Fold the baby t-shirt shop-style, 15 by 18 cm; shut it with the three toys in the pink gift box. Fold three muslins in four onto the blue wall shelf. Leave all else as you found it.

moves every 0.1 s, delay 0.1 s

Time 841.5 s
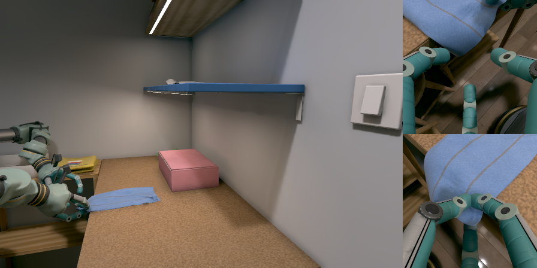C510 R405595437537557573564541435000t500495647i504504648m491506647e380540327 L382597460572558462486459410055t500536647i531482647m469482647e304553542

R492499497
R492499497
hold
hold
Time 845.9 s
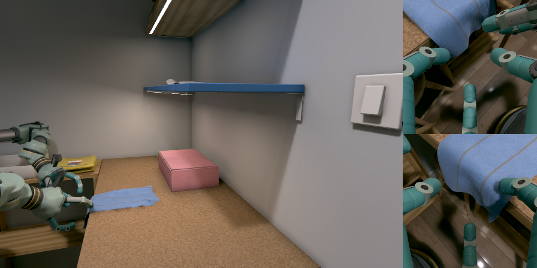C510 R400598439537557573564541435077t500454647i540523647m460523646e381544329 L382597460572558462486459410055t500536647i531482647m469482647e304553542

R500501501
R501501502t500494500i506503500m494503500
R501502502
R501502502t500494500i506503500m495503500
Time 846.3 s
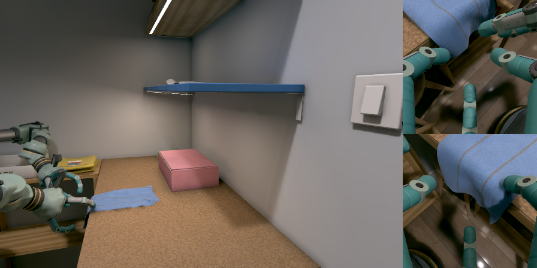C510 R400599440538557573564541435091t500446647i546527647m454526646e382545330 L382597460572558462486459410055t500536647i531482647m469482647e304553542

R501501502
R502501503t500495500i505503500m495503500
R503501503i503502500
R503501503t500496500i503502500m496502500
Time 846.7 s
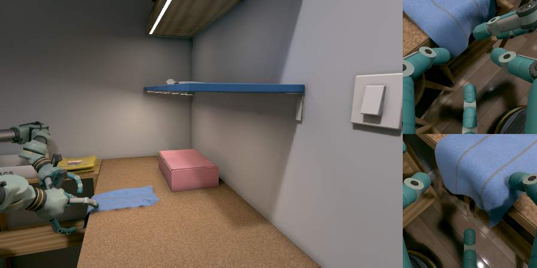C510 R401601441538557573564541435103t500441647i552530647m449529646e382546331 L382597460572558462486459410055t500536647i531482647m469482647e304553542

R503500503
R504500502i502501500m498501500
R505500502t500499500m499501500
R506500502
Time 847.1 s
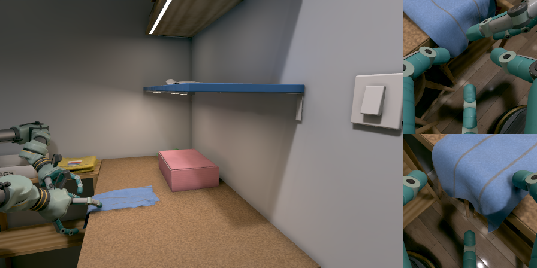C510 R403601442537557573564541435108t500438647i554531647m446531646e383546332 L382597460572558462486459410055t500536647i531482647m469482647e304553542

R508499503
R511499504
R513498505
R514498505t500499500
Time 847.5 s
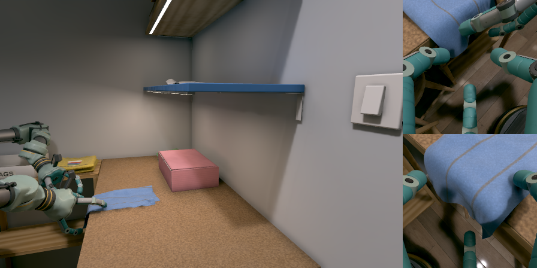C510 R406601443537557573564541435109t500437647i554531647m446531647e383546333 L382597460572558462486459410055t500536647i531482647m469482647e304553542

R514498504
R511499503
R507499502
R504499501
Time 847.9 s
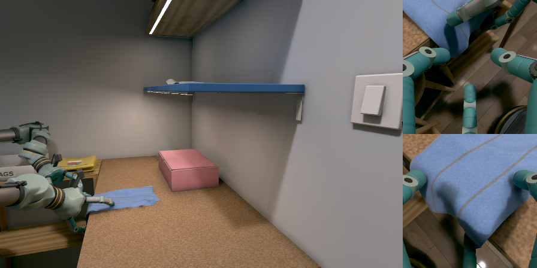C510 R412601445537557573564541435110t500437647i554531647m446531647e383545336 L382597460572558462486459410055t500536647i531482647m469482647e304553542

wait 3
Rt500501500
R499498499
Rt500503500i498499500m503498500
R499497499t500507500i492496500m509495500
